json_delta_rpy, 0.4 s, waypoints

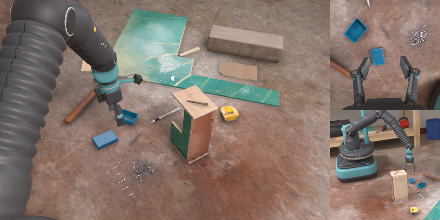R 501 459 142, 8 -7 -99, -13 -99 6, 69. Camera 188 -277 982, 39 58 -72, 84 -54 3

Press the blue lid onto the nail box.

{"arm": {"position": {"x": -40.8, "y": 31.4, "z": -61.3}, "rotation": {"roll": 4.0, "pitch": 4.5, "yaw": 7.2}}}
